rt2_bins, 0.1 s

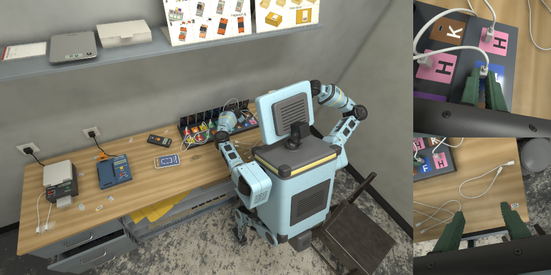R 432 -336 1107, 26 1 -97, -1 -100 -2, 56. L 620 -113 864, -1 -65 -76, -100 0 1, 10. Base. Camera -238 676 2036, 54 -30 -78, -40 -91 6

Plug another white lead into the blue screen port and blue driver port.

0 128 128 128 128 128 128 126 128 127 126 128 128 128 255 128 128 128
